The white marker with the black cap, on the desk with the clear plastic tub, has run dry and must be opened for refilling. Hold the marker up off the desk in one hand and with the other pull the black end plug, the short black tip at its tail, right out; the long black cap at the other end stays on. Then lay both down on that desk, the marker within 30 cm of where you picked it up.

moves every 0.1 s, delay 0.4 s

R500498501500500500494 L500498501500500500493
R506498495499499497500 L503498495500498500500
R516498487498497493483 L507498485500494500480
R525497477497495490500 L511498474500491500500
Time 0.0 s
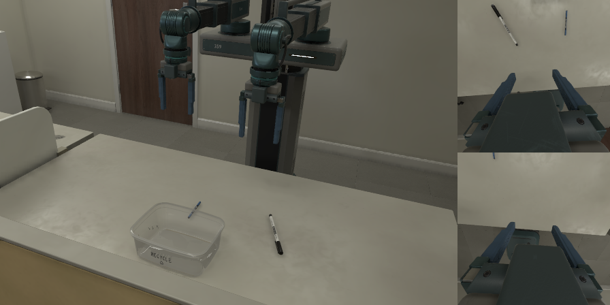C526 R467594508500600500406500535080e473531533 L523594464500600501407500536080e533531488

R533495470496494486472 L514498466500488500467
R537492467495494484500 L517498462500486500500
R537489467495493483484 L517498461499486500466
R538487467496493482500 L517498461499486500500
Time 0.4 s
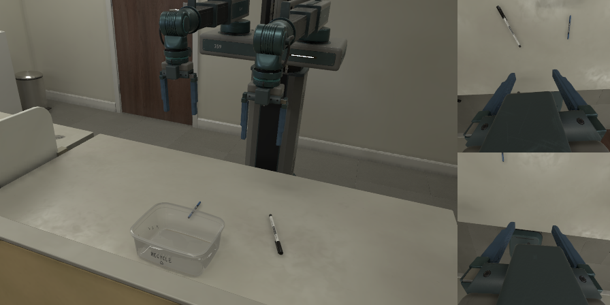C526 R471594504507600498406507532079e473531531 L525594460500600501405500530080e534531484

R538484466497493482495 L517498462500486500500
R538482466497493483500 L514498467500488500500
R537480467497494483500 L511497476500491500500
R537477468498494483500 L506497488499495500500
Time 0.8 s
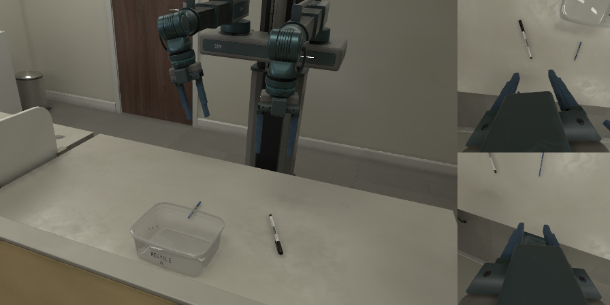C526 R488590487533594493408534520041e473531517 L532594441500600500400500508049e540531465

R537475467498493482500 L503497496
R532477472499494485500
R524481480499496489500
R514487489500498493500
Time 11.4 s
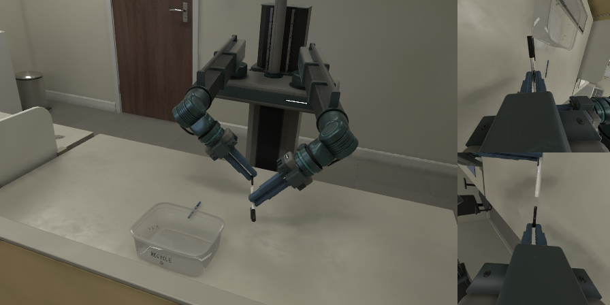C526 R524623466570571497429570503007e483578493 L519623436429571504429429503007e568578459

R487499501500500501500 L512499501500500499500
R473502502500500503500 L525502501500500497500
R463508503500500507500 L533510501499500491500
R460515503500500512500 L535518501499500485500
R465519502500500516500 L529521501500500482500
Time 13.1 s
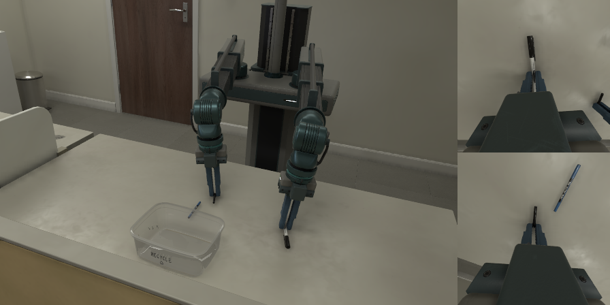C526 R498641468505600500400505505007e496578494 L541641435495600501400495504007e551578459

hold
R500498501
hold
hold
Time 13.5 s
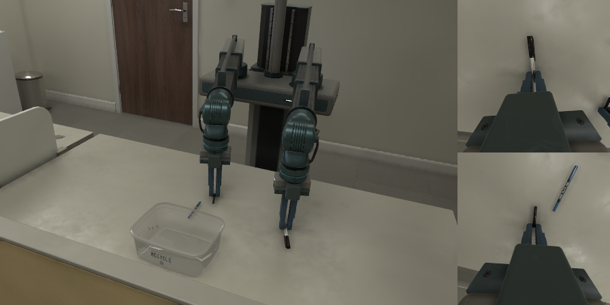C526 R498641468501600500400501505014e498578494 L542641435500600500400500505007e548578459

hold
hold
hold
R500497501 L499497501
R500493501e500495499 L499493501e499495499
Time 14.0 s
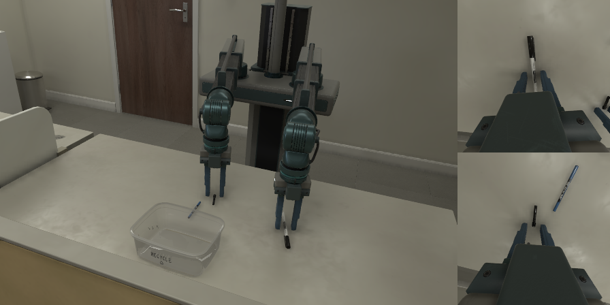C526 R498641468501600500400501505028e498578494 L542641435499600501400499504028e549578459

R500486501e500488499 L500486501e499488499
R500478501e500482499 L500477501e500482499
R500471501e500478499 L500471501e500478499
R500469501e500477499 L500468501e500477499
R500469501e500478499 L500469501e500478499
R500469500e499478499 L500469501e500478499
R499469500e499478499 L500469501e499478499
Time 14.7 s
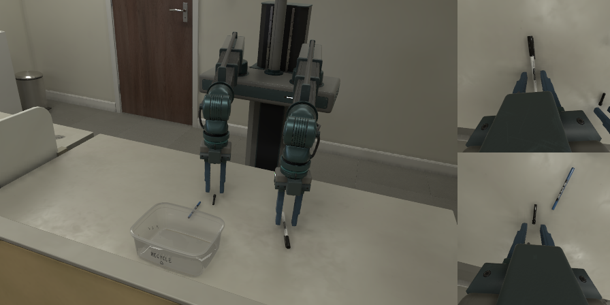C526 R498636468501600500400501505028e498573494 L542636435499600501400499504028e549573460

R499471501e500478499 L500471501e499478499
R500477501e500479499 L500477501e499479499
R500486501e500489499 L500486501e499489499
R500495501
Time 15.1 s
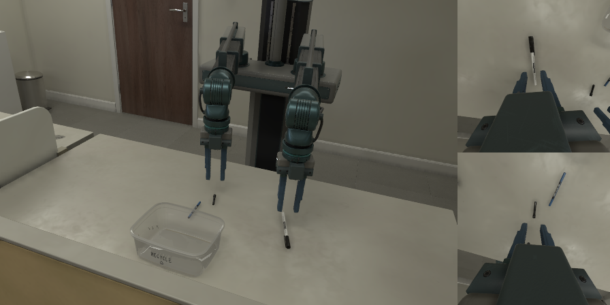C526 R498626468501600500400501505028e498563494 L542626435499600501400499504028e549563460

hold
hold
hold
hold
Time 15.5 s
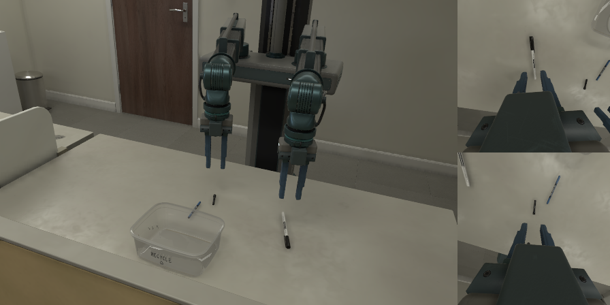C526 R498618468501600500400501505028e498555494 L542618435499600500400499504028e549555460

hold
hold
hold
hold
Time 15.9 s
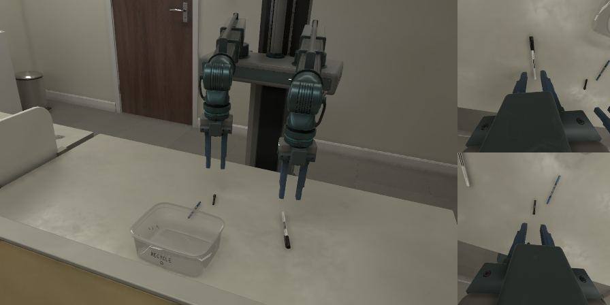C526 R498618468501600500400501505028e498555494 L542618435499600501400499504028e549555460

hold
hold
hold
hold
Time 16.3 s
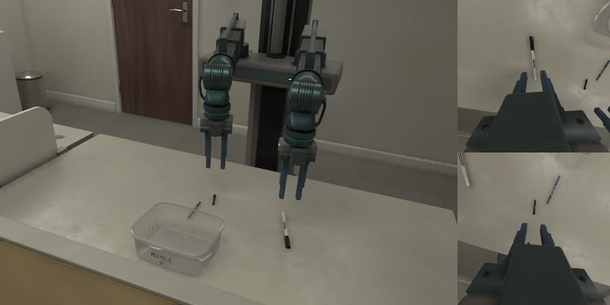C526 R498618468501600500400501505028e498555494 L542618435499600501400499504028e549555460

hold
hold
hold
hold
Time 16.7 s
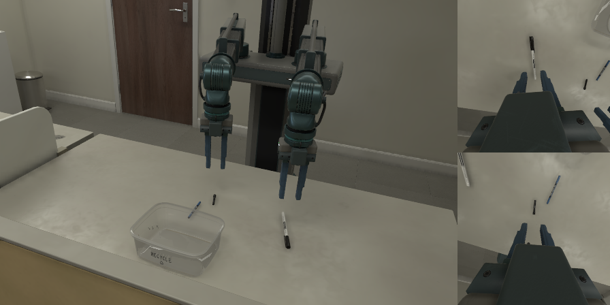C526 R498618468501600500400501505028e498555494 L542618435499600501400499504028e549555460

done
